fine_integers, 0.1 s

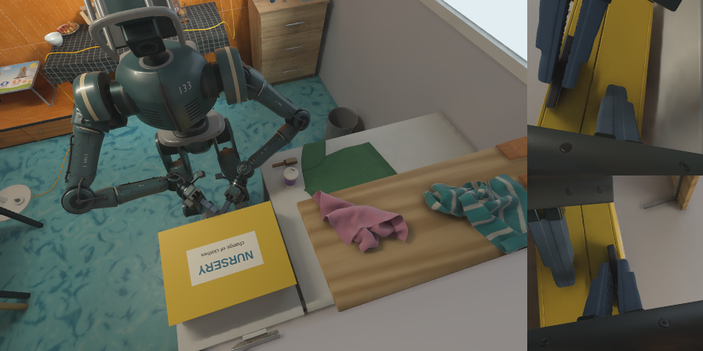R 384 37 896, 77 64 -9, 11 1 99, 8. L 384 50 840, 70 -67 -25, -34 1 -94, 0. Base. Camera 760 145 1730, -49 11 -86, 27 96 -3
38370,3675,89622,9016,17723,16762,764,38396,5023,83978,-11148,19492,-16597,0,0,0,0

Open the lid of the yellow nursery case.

38056,3872,89783,8857,17796,16843,653,38806,5221,83729,-11157,19434,-16565,0,2,1,1
